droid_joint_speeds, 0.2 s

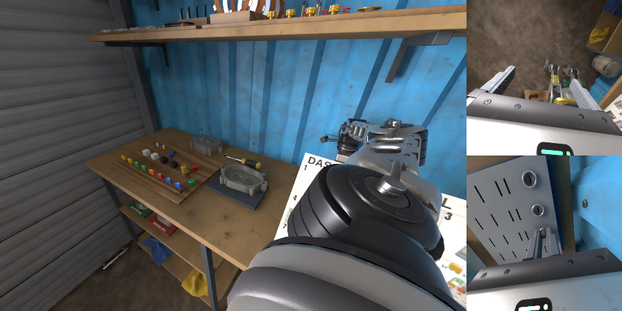R joints 102 109 -122 35 -75 75 -74, 25 -783 59, 0 0 -100, -2 -100 0, 11. L joints -9 127 29 112 130 -90 35, 340 300 354, 0 0 -100, 0 -100 0, 110. Torso joints 462. Base. Head -58 32. Camera 88 -76 507, 45 -72 -53, -85 -53 0

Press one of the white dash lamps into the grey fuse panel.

[-0.04, -0.01, 0.06, -0.02, -0.01, 0.04, -0.01, 1.00, -0.01, 0.02, 0.01, 0.00, 0.01, 0.01, 0.01, 0.00, 0.001, 0.000, 0.000, 0.00, 0.00, 0.00]
